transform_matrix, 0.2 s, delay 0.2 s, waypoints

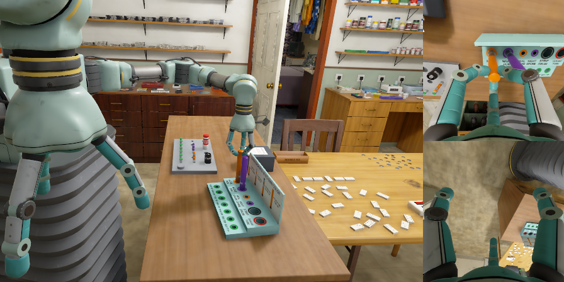R 377 -361 381, 0 0 -100, 0 100 0, 142, tips 0 -82 147, 71 41 147, -71 41 147. L 542 365 158, 2 -4 -100, 79 -61 4, 15, tips 0 16 145, 12 -7 144, -14 -8 144. Base. Camera 579 -617 592, -14 92 -37, 98 17 4
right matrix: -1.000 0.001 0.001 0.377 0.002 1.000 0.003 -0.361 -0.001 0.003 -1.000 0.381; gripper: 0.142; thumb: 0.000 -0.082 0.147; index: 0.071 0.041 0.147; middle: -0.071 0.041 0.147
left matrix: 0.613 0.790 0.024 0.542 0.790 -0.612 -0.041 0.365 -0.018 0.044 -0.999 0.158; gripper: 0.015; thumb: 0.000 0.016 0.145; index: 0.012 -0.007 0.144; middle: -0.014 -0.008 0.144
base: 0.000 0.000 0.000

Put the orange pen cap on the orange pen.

right matrix: -1.000 0.001 0.001 0.379 0.001 1.000 0.001 -0.359 -0.001 0.001 -1.000 0.381
left matrix: 0.612 0.791 0.011 0.543 0.791 -0.611 -0.037 0.367 -0.023 0.032 -0.999 0.156; gripper: 0.000; thumb: 0.000 -0.005 0.133; index: -0.013 0.008 0.126; middle: 0.012 0.008 0.126
base: 0.000 0.000 -0.001
